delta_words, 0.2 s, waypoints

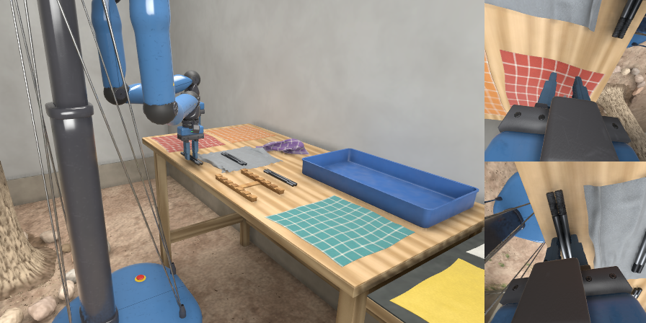R -200 447 1364, -1 100 0, 84 1 54, 23. L -215 386 1555, 0 100 1, -84 0 -54, 33. Base. Camera 478, 0 32 95, 100 -1 0

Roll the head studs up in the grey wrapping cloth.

R right 2 up 14 away 2 tipaway 0 close 23 L right 0 B500500500
